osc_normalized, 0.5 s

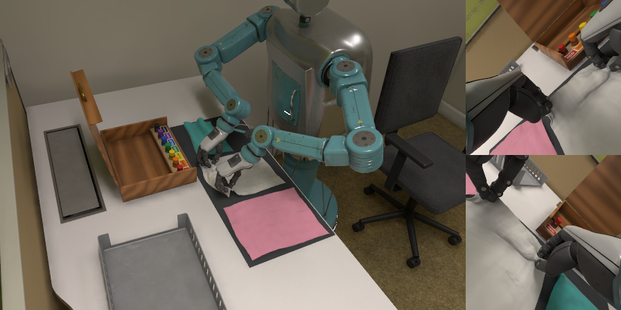R 498 114 16, 2 4 -100, 100 7 2, 2, tips 16 39 122, 21 53 124, 4 59 124. L 507 267 48, 1 -4 -100, -100 7 -2, 0, tips 13 -39 122, 21 -43 123, 4 -51 122. Base. Camera 917 1073 955, -35 -67 -65, -90 42 5

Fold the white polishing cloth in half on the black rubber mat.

[0.000, 0.001, -0.004, 0.000, 0.000, 0.000, 1.00, 0.013, 0.083, -0.048, -0.006, -0.066, -0.034, 0.000, -0.040, -0.014, 0.000, 0.000, 0.000, 0.000, 0.000, 0.000, 1.00, 0.000, 0.000, 0.000, 0.000, 0.000, 0.000, 0.000, 0.000, 0.000, 0.000, 0.000, 0.000]
